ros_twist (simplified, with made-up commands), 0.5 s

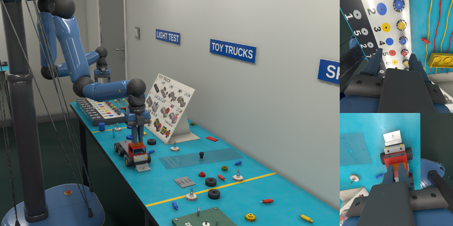R 279 -593 117, 0 0 -100, -100 2 0, 14. L 359 218 143, 0 0 -100, 94 -35 0, 65. Base. Camera -191 -1847 668, 42 85 -31, 90 -44 1

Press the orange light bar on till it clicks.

right_twist: {linear: {x: -0.001, y: 0.001, z: -0.013}, angular: {x: 0.00, y: 0.00, z: 0.00}}
right_gripper: {position: 0.014}
left_twist: {linear: {x: 0.000, y: 0.000, z: 0.000}, angular: {x: 0.00, y: 0.00, z: 0.00}}
left_gripper: {position: 0.065}
cmd_vel: {linear: {x: 0.000, y: 0.000}, angular: {z: 0.000}}
